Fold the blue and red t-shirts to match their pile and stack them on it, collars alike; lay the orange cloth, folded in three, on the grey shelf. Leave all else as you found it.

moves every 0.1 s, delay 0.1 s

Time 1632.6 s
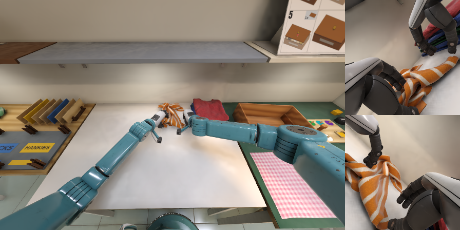C546 R520630358497596529490471595031t515523625i521568626m504569626e586571287 L487631361522586545462550423047t515484624i521423626m504422626e426604261 E500546

R499499492490500499500t500502500i500499500m500499500
R499501493490500499500i500501500
R498504493490500499500
R498505495490500499500m500501500 Lt499503500
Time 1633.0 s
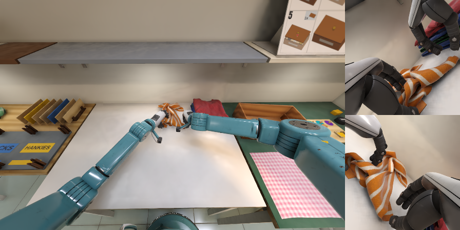C546 R519630355498599515490485598026t515526624i521567625m504568625e585567289 L487632361522586545462550423047t515484624i521423626m504422626e426604261 E500546

R497507495490500499500
R497508497492500499500
R498509500495500499500
R499508501
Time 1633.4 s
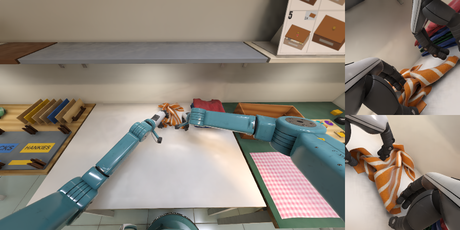C546 R518633352500600502490498599028t515525625i521568625m504569625e582567290 L487632361522587545462550423046t515484624i521423626m504422626e426604261 E500546

R500506501499500500500 Lt499502500
R500503500499500500500
hold
R500501500
